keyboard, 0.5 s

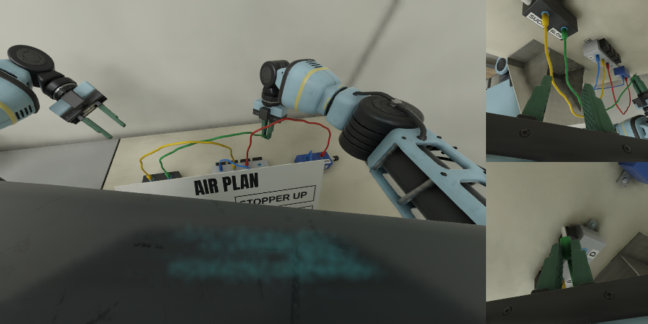R 89 449 436, -3 96 -26, 78 -14 -61, 12. L -382 341 353, 65 68 -33, 62 -23 75, 39. Base. Head 6 55. Camera 573, 0 82 57, 100 0 0

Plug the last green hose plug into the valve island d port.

R> a19 f11 s46 k13 e2 j16 x12
